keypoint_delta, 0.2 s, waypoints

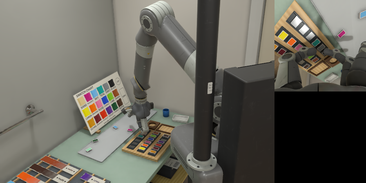R -25 782 1233, -4 99 10, -28 -11 95, 20, tips 0 -23 157, 30 125 157, 0 20 160, -30 124 157. Base. Camera 843, -3 41 91, 100 6 0

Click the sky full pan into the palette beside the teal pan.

R365505595493499506558500486t500500501i500500500m500501500r500500500 B500500500
